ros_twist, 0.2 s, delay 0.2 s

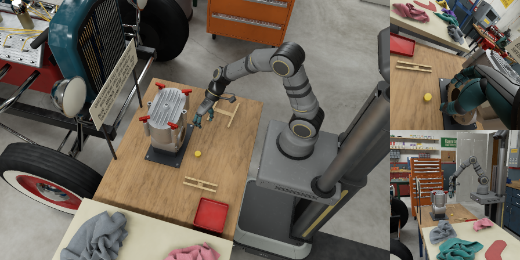R 441 -15 924, -11 9 -99, 64 77 0, 45, tips 13 11 105, 20 68 105, 6 68 105. Base. Camera 262 759 2028, 16 -54 -83, -96 -29 1

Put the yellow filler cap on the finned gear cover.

twist: {linear: {x: 0.025, y: 0.070, z: -0.215}, angular: {x: 0.04, y: 0.02, z: 0.23}}
gripper: {position: 0.045}
thumb: {thumb_x: 0.000, thumb_y: 0.000, thumb_z: 0.000}
index: {index_x: 0.000, index_y: 0.000, index_z: 0.000}
middle: {middle_x: 0.000, middle_y: 0.000, middle_z: 0.000}
cmd_vel: {linear: {x: 0.000, y: 0.000}, angular: {z: 0.00}}
